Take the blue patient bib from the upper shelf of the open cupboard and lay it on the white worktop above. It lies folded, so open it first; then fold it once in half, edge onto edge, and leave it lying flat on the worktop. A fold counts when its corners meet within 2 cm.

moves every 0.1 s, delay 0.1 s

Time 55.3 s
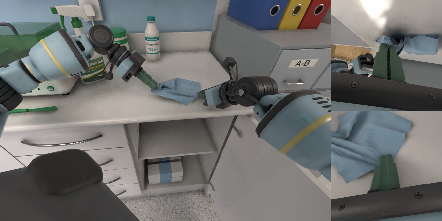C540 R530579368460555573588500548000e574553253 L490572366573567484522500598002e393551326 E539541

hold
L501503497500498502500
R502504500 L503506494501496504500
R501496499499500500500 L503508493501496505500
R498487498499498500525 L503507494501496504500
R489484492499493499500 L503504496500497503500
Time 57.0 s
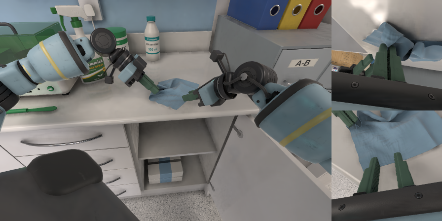C540 R516574357442560555569500572025e572551254 L492575363569571490515500599002e392551325 E539541

hold
L500500499
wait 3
R491502495499496500500
R481504490499493499500
R473505487499491498500
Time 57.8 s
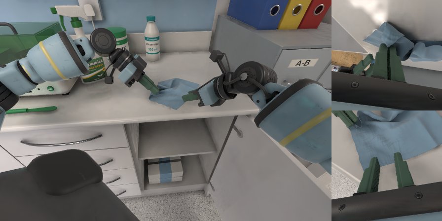C540 R515574357441561554568500574025e572552254 L492575362569571490515500599002e392551325 E539541

R472506486499490498500
R480508489499492499500
R490510494499496500500
R497511498
R499510499
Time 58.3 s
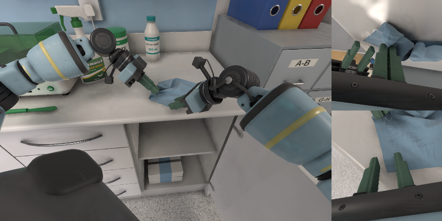C540 R504578351436563544557500582025e569554255 L492575362569571490515500599002e392551325 E539541

R500508500
R500508500499500499492
hold
R500509500498500499486
R500508499
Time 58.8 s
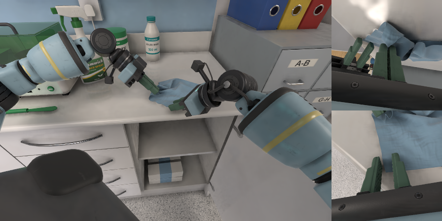C540 R504579351436562545557499582018e569555255 L492575363569571490515500599002e392551325 E539541

R500508499498499500495
R500508499498499500495
R500509499498500499500
hold
R500508499
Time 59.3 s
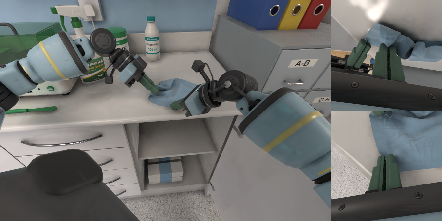C540 R504579351435561545557500582002e569555255 L492575363569571490515500599002e392551325 E539541

L500501501
hold
hold
hold
R507497501501502497500 L505493505500496502500
R515486503504505496500 L511484510500491503500
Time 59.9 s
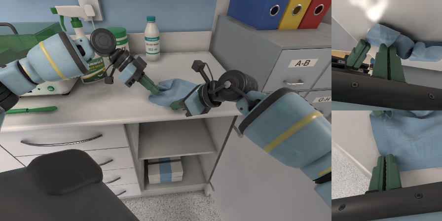C540 R504579351436562545557499582002e569555255 L492575363569572490514500599002e392551325 E539541

R524471505508508495500 L516476514501488503500e516496511
R527463505509510494500 L518473516501486503500
R527460505510510494500 L519471517501484503500
R527461505510509495500 L520472517500483503500
R524467505508509496500 L519475516498482502500
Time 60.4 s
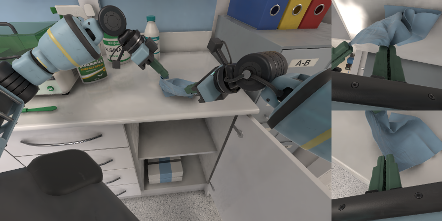C540 R517563353450559564568481571002e579545251 L501561371565575508489499599002e402549331 E539541

R521472504506508497500 L519478514495482500500
R516477504504507498500 L517481513494482499500
R514480504503507499500e505484495 L516483511494482498500
R512483503502506500500 L515484510493482497500
R511485503502505500500 L515485509492482497500
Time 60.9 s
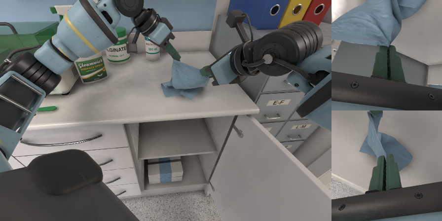C540 R527549355463555575576472558002e584536248 L510550378561576522457508590002e415546337 E539541

R510487503501505500500 L515487508492483497500
R510487503501505500500 L515488508493483497500
R509488502501505500500 L514488508493482496500
R509488502501505500500 L514488508492482496500
R509488503501505500500 L514487508492483496500
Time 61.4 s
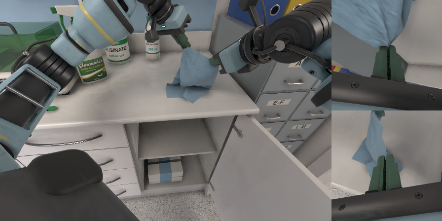C540 R532542357469553579581471551002e585531247 L518543383557576530432524569002e426543340 E539541

R509488503500505500500 L514487508492483496500
R509488502500505501500 L514488508493483496500
R509487502501505501500 L514488508493483497500e520487500
R510487502501505500500 L514487508492482497500
R510487503501505500500 L514486508492482496500
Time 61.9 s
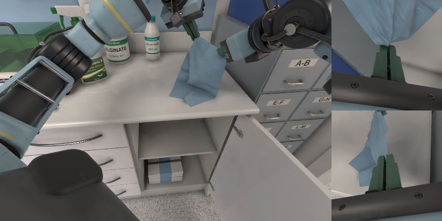C540 R537536358476552582586472542002e585527246 L526537387552577537416537540002e438538341 E539541

R511486503501505500500 L515486508493483495500
R512484503502505499500 L517485508493483495500
R514482503503506498500 L520481508493483494500
R517479503503506497500 L523478508494484492500
R522473503504506496500 L527473509495485489500
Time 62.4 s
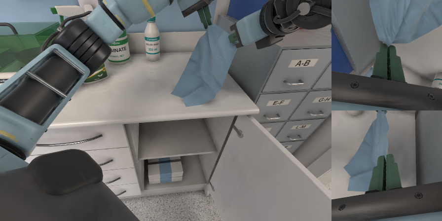C540 R543527360486549586589469533002e584522245 L535528392547578541413549506002e453530339 E539541

R527468504506507494500 L531468509497487487500
R533462504508507492500 L536462509500491484500
R535460503509507490500 L538460508503495483500
R529467503508506491500 L532466507504497485500
R520476503506504493500 L523475505504498489500
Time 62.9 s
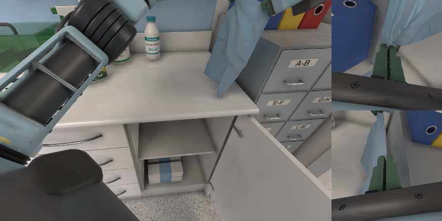C540 R559508362503538592587453517002e584515243 L553510396558566548429570490002e470519332 E539541

R510487502 L511486503502499494500
hold
R500500500
hold
hold
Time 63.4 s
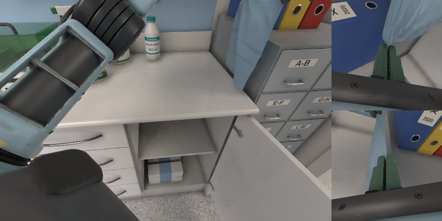C540 R563504362506535594585449513002e583512242 L557505397562560550435575491002e475515329 E539541

L501500500
hold
hold
hold
L500500500
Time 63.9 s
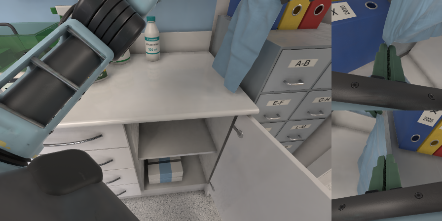C540 R563504362506535594585449513002e583512242 L558505397562560550435575491002e475515328 E539541

hold
hold
hold
hold
hold
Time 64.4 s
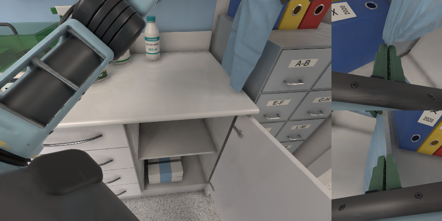C540 R563504362506535594585449513002e583512242 L558505397562560550435575491002e475515328 E539541

hold
hold
hold
hold
hold
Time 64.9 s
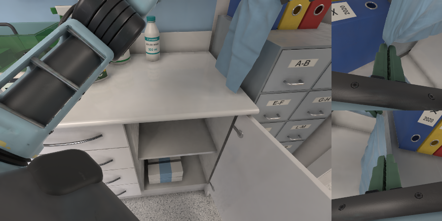C540 R563504362506535594585449513002e583512242 L558505397562560550435575491002e475515328 E539541

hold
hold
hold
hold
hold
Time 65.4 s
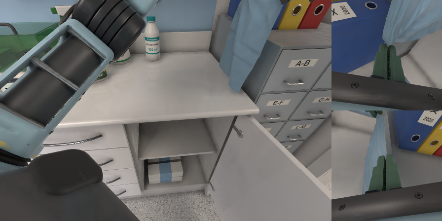C540 R563504362506535594585449513002e583512242 L558505397562560550435575491002e475515328 E539541

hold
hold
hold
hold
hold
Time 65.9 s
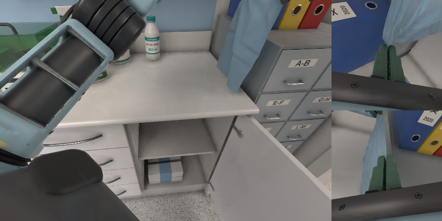C540 R563504362506535594585449513002e583512242 L558505397562560550435575491002e475515328 E539541

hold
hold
L499500501
R497502500 L497503504
R494504500 L494507507
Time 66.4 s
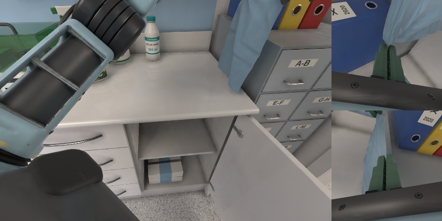C540 R563504362506535594585449513002e583512242 L557505398562560550435575491002e475515328 E539541

R489510499 L491512507
R486515498 L487516505500500501500e481516512
R483520498499499501500e503504500 L482522501499500502500e475519514
R480524497498498502500 L478527499499500504500e473521516
R476528496497497504500 L475531499498500506500e472521513
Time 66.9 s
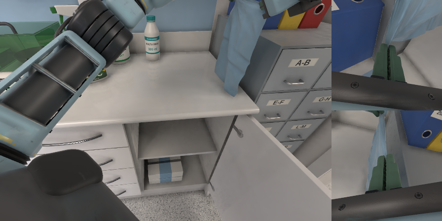C540 R556511362505535593585450514002e583514242 L551513399561562550433574491002e467521334 E539541

R472533495497497505500 L472534498497500508500
R469537495496496506500 L468538497496500511500
R466538494495495507500 L466540497496501513500
R465539494494494508500 L465541497496501514500
R465540494494494508500 L464541497495500515500
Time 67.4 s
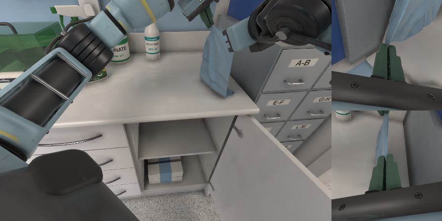C540 R540530359494542591589461524002e584521245 L535532397550574545421560488002e453532339 E539541

R465540494494494507500 L463540497495500515500
R464539494494494507500 L464540497496501514500
R464538494494494508500e493518507 L464539496496501514500e478510502
R464538494494494508500 L463539496496500515500e479508501
R465536494495494508500 L464537496496500515500
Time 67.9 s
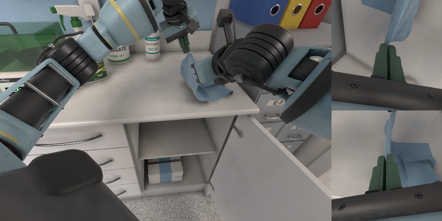C540 R521550357478549584590476537002e581532249 L516553394530588538408537486002e442539341 E539541

R466535494495494508500 L465536497495501514500
R466534494494493508500 L465534497495501514500
R466534494494494508500 L465534497496501515500
R467531494494494507500 L467532497497501514500
R470528494495495506500 L470529497497500512500
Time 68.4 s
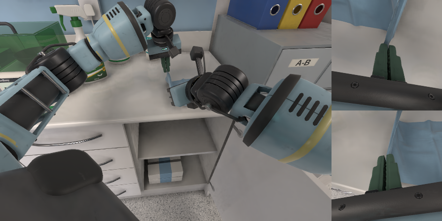C540 R503568354462552576587493548002e576544253 L498571392507595531402511486002e432544340 E539541

R477521495497496505500 L475521498498500509500
R483515496 L483514499499500505500
R488511497499499501500 L486510500
R489509497e494502502 L488509500
R493505498e497499501 L492505500
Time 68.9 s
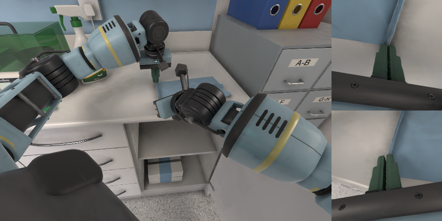C540 R493578352455553572585500552002e570551255 L488580390497596528401500486002e426548339 E539541

hold
hold
hold
R499499499 L498499501501499497500
R499498499 L497498501501499494500
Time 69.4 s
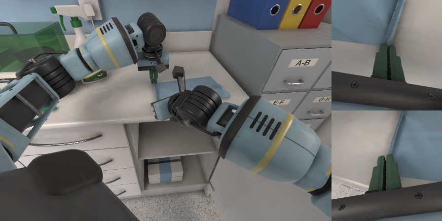C540 R492579352456553572585500552002e569551255 L487581390497596528401501486002e424548339 E539541

R498497499 L495497501502498490500
R498496499 L495496500503498487500e474500493
R498495498 L494495499504498486500e470498491
R498495498 L494494499503498486500
R498496499 L495495500502498489500
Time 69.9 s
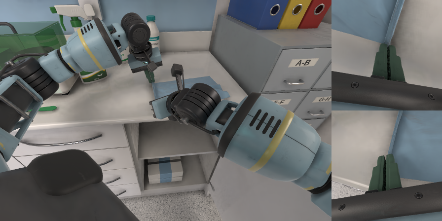C540 R491577352455553572585500552002e569550256 L485579389516593532404521484002e413548336 E539541

R498497500500500500523 L496496500502498492524
R498498499 L496499500
R497499499 L495500499
R497500500 L495501499
R497501500 L495501499
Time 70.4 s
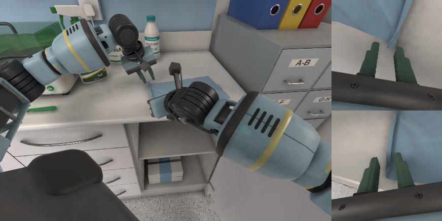C540 R489576351456553572585500552025e568550256 L482578389524591534406531483026e405548333 E539541

R498499500500501500500 L496499499499500502500
R498496499500502500500 L496497499499499506500
R499493500500503500500 L497495499499498510500
R501492500500504500500 L499493499498498513500
R502492500500504500500 L500492499498498514500
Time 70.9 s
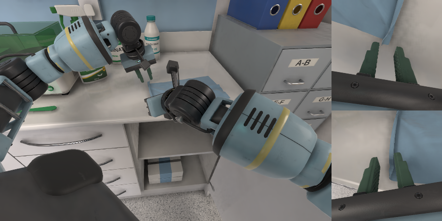C540 R488574351458553574587500549025e567549256 L480577388513593533404521481026e407548334 E539541

R502493499500504500500 L501492500498498514500
R501494500500503500500 L501493500498498511500
R501496500 L501495500499498508500
R501497500500501500500
hold
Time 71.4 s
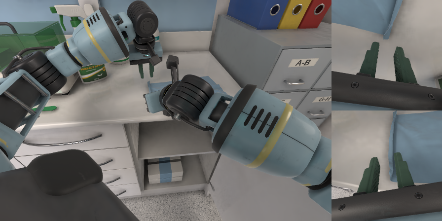C540 R489571351462553576589500545025e567548257 L480573388494595530403501477026e419545338 E539541

L499500500500500500500
hold
hold
hold
R501506498500501500500 L502506499500502500500
R502512495500503500500 L503511497500503500500
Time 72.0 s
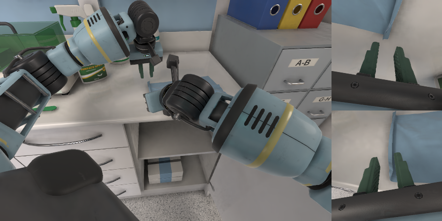C540 R489571351462553576590500544025e567547257 L480573388494595530403501477026e419545338 E539541

R502514495 L503512498
R502512498 L502510499500501500500
R501510499500501500500 L501509499
R500510499 L500508500
R499507500 L500505500
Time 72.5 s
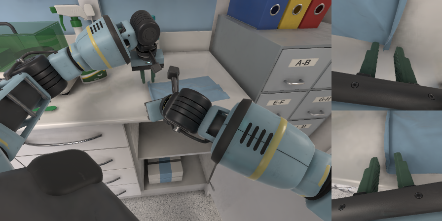C540 R490577349465553577591500541025e568552256 L481579387494595530402500480026e419548338 E539541

R500503501500500500492 L500503500500500500491
R500501500
R500501499500500500486 L500501500500500500484
hold
R500500500500500500492 L500500500500500500495
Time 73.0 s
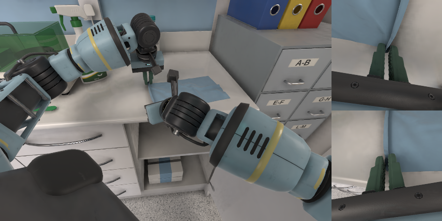C540 R490579349465553577591500541008e568553256 L481580387494595531402500480008e418548338 E539541

hold
L500500500
hold
R500499500 L500499500
hold
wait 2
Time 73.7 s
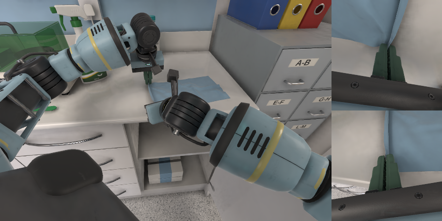C540 R490579349465553577591500541002e568553256 L481580387494595531402500480002e418548338 E539541

R501489501e501489501 L501490500
R503477501 L502478501500500499500
R505465501499501500500 L503467501
R506460502 L505462500501500499500
R509458503499501499500 L508460501501500499500e512478503
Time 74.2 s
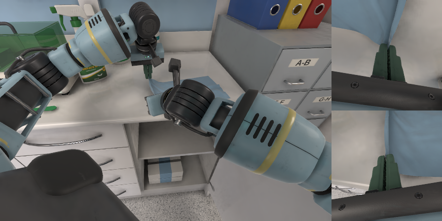C540 R491570350465553577591500541002e568547256 L482572387495595531402502480002e420545338 E539541

R514461504499501499500 L512462503501500498500e515474503
R528470507499503500500 L526470507502500497500e524480503
R542481511498504500500 L541481510502499496500e537487504
R550493513498504499500 L549493512502499495500e540491503
R550502513498504499500 L549501513503499495500
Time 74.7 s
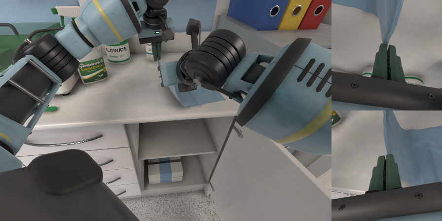C540 R503553353469556577593500537002e572537255 L494555390500594533402507480002e433536340 E539541

R544511511498503499500 L543510512503500496500
R539520509498503499500 L539519510502500496500
R535526509 L535526509502500497500
R532529508499502500500 L532529509502500497500
R531530508499502500500 L531530508502499497500
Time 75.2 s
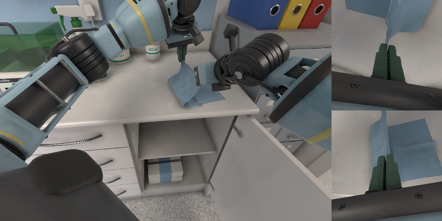C540 R526559359474559577595500532002e579540251 L516562396506593536403514479002e451537340 E539541

R530529507499502499500 L530528508501499497500
R525525506499502499500 L526524507501500498500
R520519505499502500500 L519518505501500498500
R511510503 L510510502
hold
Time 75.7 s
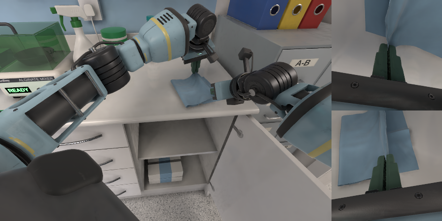C540 R540573363477560577596500529002e582548249 L531575400510592537404519479002e463542338 E539541

hold
hold
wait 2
R499500500
hold
hold
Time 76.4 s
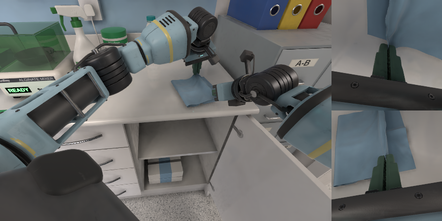C540 R541574363477560577596500528002e582549249 L532576400510592538404519479002e464542338 E539541

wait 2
R506502502 L506502502
R513505504 L512505504501500499500
R517507505 L515506504501499499500
R517507505 L514507505
R515506505 L514505505500499499500
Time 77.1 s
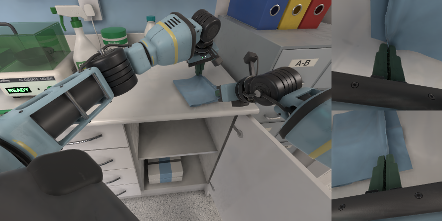C540 R546576365477560576596500528002e582550249 L535578401511592538404520478002e468542336 E539541

R514506504 L512505504
R509504503 L507503502
L503501501501500500500
hold
L500500500
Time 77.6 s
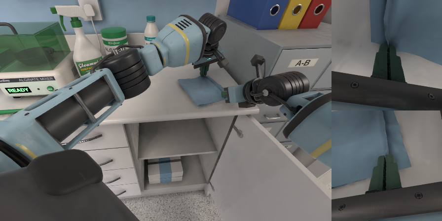C540 R551578366477560577596500528002e582551249 L540580403511592538405521477002e476541333 E539541

R499498499 L499499499
R493491498 L492492497
R486481496500499500500 L484482496499499501500
R480473495501498500500 L478474494499499502500
R478469494 L475470492499500503500
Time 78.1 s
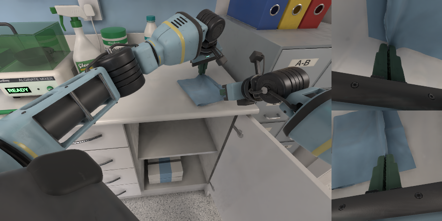C540 R548574365477560576596501529002e582549249 L537576402510592539405520477002e472541335 E539541

R475468492501498500500 L472469491498500503500
R470467491 L469468490498499503500
R466468490501498501500e496479502 L465469489498499504500
R463469489501498501500 L462470488498499504500
R462470488501497501500 L462472487498499504500e470487504
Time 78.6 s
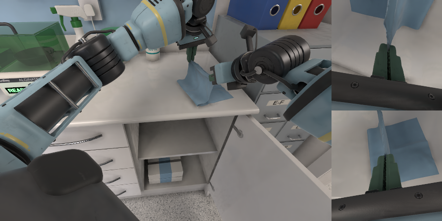C540 R533557361474558577595500532002e581540250 L522560397505593537404514476002e458536339 E539541

R462473488 L463474488498499503500
R464476488501498500500 L464477488498499503500
R466479489502498500500 L465480489498499503500
R470483491 L470483490499500503500e471480497
R476486492501499501500 L476487492499500502500e474476496
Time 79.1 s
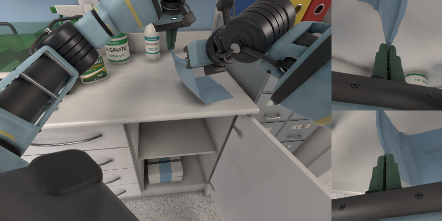C540 R514543354470557577593500536002e576531252 L502546390499594534404508474002e443531340 E539541

R486492495 L486492495499499501500
L496499499
hold
hold
hold
